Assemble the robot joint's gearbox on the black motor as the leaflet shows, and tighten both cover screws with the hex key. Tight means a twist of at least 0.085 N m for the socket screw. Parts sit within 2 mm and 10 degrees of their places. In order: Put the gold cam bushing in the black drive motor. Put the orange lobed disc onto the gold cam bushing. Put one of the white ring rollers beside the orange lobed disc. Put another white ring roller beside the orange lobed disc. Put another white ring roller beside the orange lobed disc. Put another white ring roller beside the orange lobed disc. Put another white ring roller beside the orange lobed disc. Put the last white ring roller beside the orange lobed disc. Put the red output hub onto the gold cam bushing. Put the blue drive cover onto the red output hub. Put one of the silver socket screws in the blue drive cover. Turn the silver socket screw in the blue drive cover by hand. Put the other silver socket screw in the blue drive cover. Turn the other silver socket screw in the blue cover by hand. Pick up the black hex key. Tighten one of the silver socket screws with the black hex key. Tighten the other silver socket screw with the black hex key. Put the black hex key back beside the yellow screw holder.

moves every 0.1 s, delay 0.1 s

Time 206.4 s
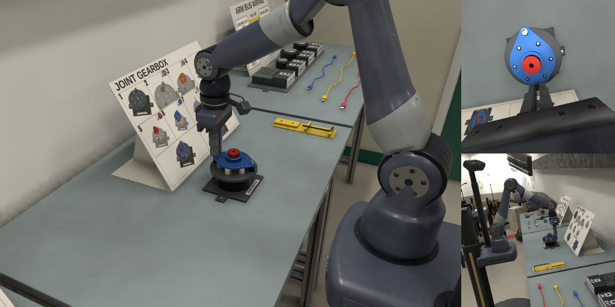C531 R494625462500600501463501407009e551516425

hold
hold
R500500499500498500510
R500500499500492500505
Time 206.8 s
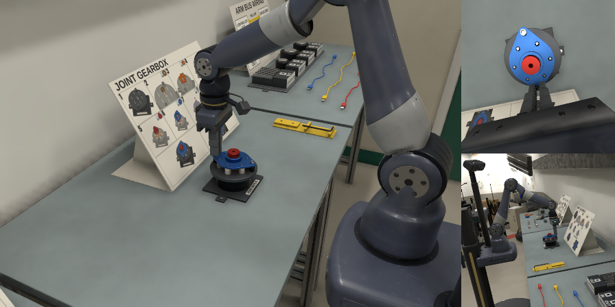C531 R494625462501600500463500407010e550516425

R500500499500474500500
R501499500500455500500
R501499500500446500500
R501500500500445500500
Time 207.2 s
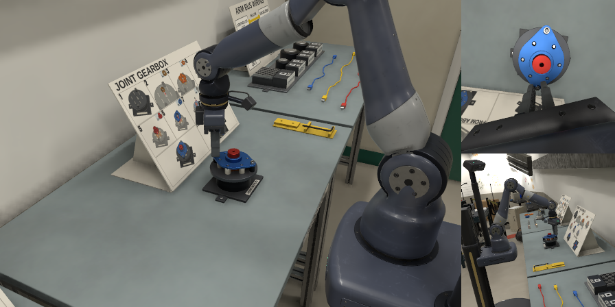C531 R493625462501600500510500400014e550516425

R500500500500445500500
R500499500500444500500
R501499500500444500500
R501500500500445499500
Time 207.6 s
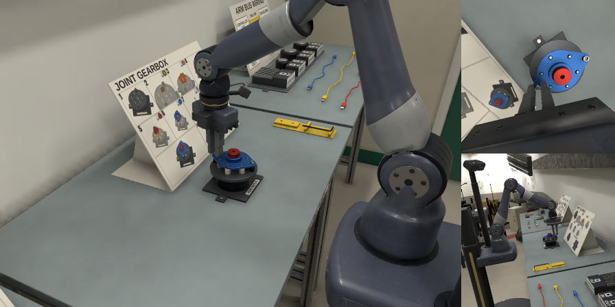C531 R493625462500600500586500449014e551516425

R501500500500445499500
R501499500500445500500
R501499500500444500500
R501500500500444499500
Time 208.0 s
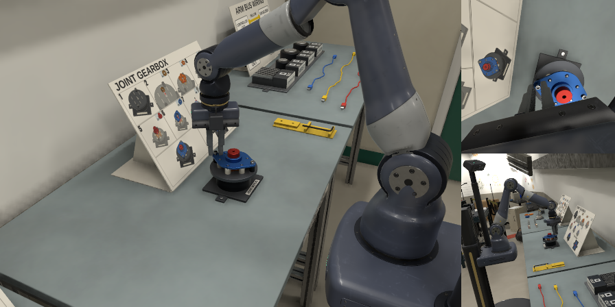C531 R493625462500600500598500520014e551516425

R500500500500445499500
R500499500500444500500
R501499500500444500500
R501500500500445499500
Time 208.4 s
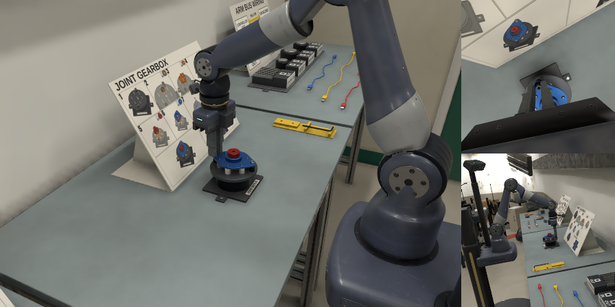C531 R493625462500600500550500586014e551516425

R501500500500444499500
R501499500500444500500
R501499500500444500500
R501500500500445500500
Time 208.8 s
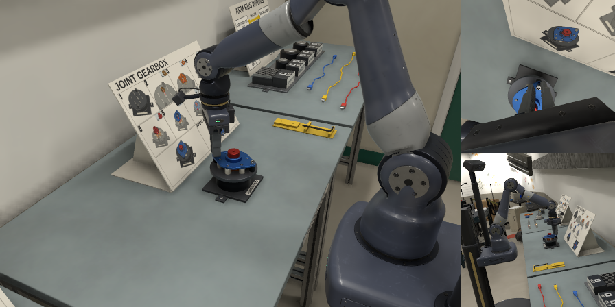C531 R493625462500600500470500595014e551516425

R500500500500444499500
R501499500500444499500
R501499500500445500500
R501499500500445500500
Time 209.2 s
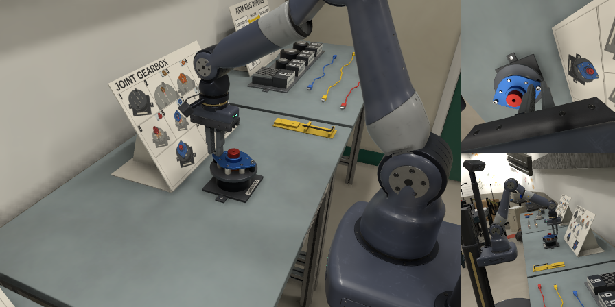C531 R493625462501600500409501541014e550516425

R500500500500445500500
R500500500500445500500
R501499500500445500500
R501499500500448500500
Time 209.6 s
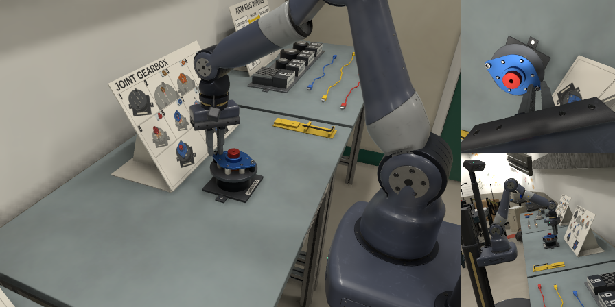C531 R493625462500600500408500460014e550516425

R501500500500467500500
hold
hold
R501499500500500500500
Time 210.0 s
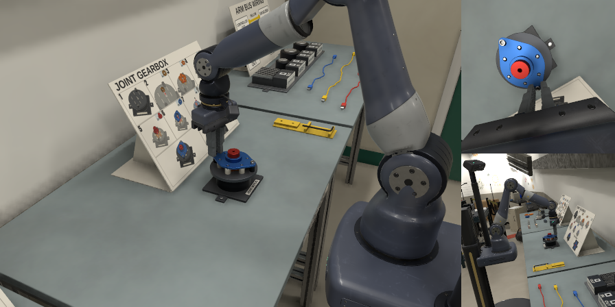C531 R493625462500600500431500428014e550516425

hold
R501499500500500500493
R500500500500502500500
R500500500500507500500
R500500499500525501500
R500500499500545501500
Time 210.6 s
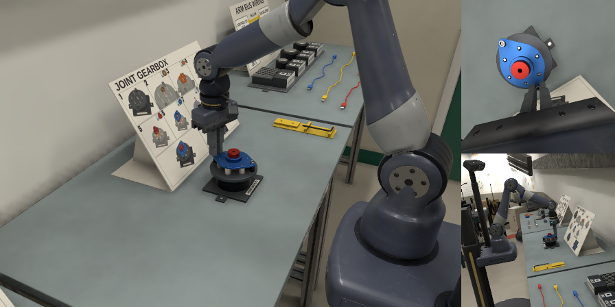C531 R493625462501600500425501434009e551516425

R500500500500555501497
R500500500500556500497
R500500500500555500497
R501500500500556501497
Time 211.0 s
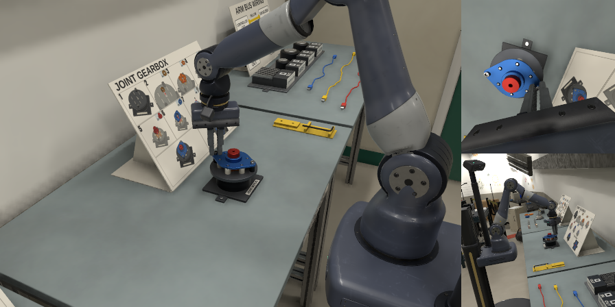C531 R493625462500600500400500498009e550516425

R501500500500556501497
R501500500500556500497
R501500499500556500497
R501500499500554501497
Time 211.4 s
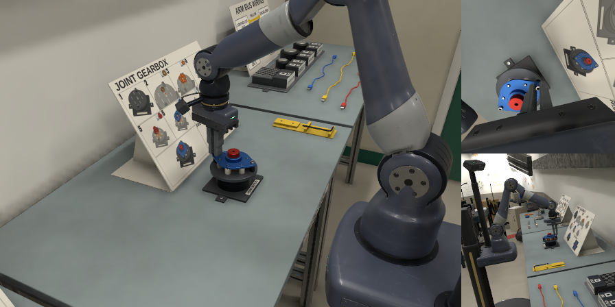C531 R493625462501600501440500580009e550516425

R501500499499555501497
R501500499499556501500
R501500499500556500497
R501500499500555500497
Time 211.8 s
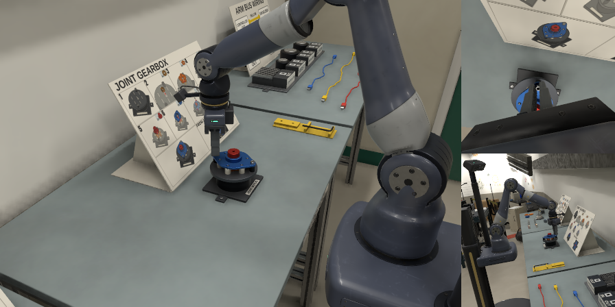C531 R493625462500600500509500600009e551516425

R501500499499555501497
R501500499499555501497
R501500498499556500500
R501500498500556500497
